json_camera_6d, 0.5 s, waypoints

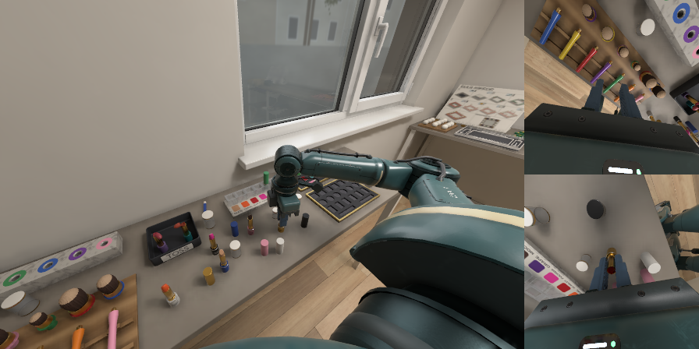R 61 138 533, 0 81 58, 20 57 -80, 14. L -447 225 215, 0 81 58, 44 -52 73, 30. Base. Camera 470, 0 -82 -57
{"right": {"position": [0.061, 0.138, 0.533], "rotation": [0.979, -0.121, 0.165, 0.204, 0.569, -0.797], "gripper": 0.014}, "left": {"position": [-0.447, 0.225, 0.215], "rotation": [-0.896, -0.263, 0.358, 0.444, -0.523, 0.728], "gripper": 0.030}, "base": [0.000, 0.000, 0.000]}

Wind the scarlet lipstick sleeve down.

{"right": {"position": [0.061, 0.139, 0.534], "rotation": [0.987, -0.089, 0.131, 0.158, 0.575, -0.803], "gripper": 0.000}, "left": {"position": [-0.447, 0.225, 0.215], "rotation": [-0.896, -0.262, 0.358, 0.444, -0.522, 0.729], "gripper": 0.030}, "base": [0.000, 0.000, 0.000]}
